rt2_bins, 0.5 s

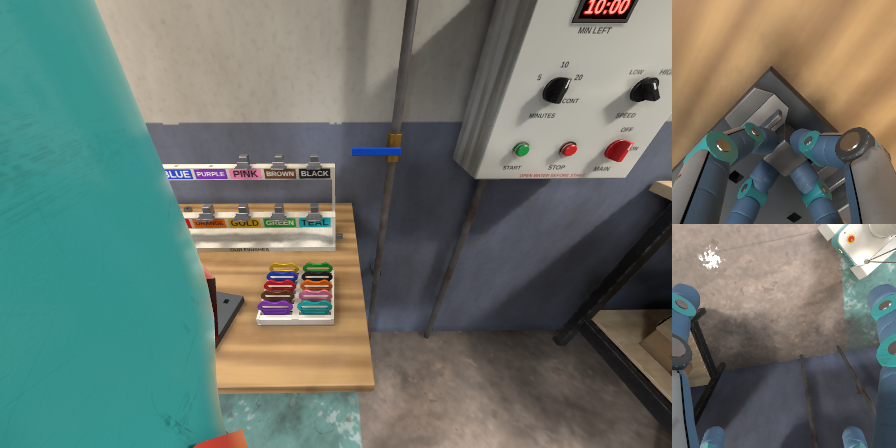R 537 -218 520, 0 0 -100, 0 100 0, 126, tips 0 -73 123, 72 0 123, 0 72 123, -72 0 123. L -71 599 45, -1 2 -100, -69 72 2, 14, tips 0 15 122, 14 0 123, 0 -13 122, -14 0 123. Base. Head 55 35. Camera 126 72 456, 47 67 -57, 82 -57 0

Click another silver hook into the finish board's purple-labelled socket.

0 128 128 128 128 128 128 0 128 128 128 128 128 128 128 128 128 128 128 128 131 129 156 128 128 128 255 128 123 121 122 128 116 128 134 116 134 128 115 128 128 128 128 128
